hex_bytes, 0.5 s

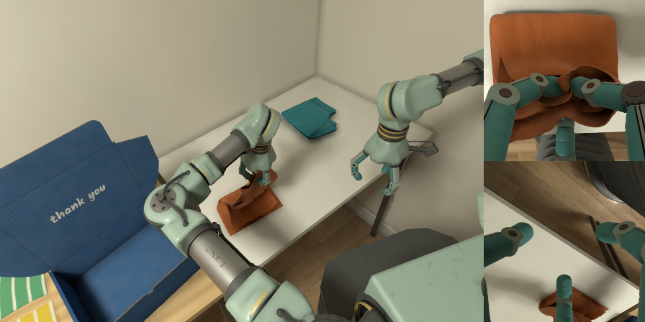R 279 606 502, 0 100 0, -74 0 -68, 68, tips 0 -42 147, 36 21 147, -37 21 147. L -31 658 580, -11 98 15, 47 -8 88, 6, tips 0 15 142, 9 -3 143, -9 -3 142. Base. Camera 785, -8 71 70, 99 11 0

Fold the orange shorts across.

80080080080080080085B80080080080080080080080080070975D85E7718F07FBDD9800800800800800800800800800800800800
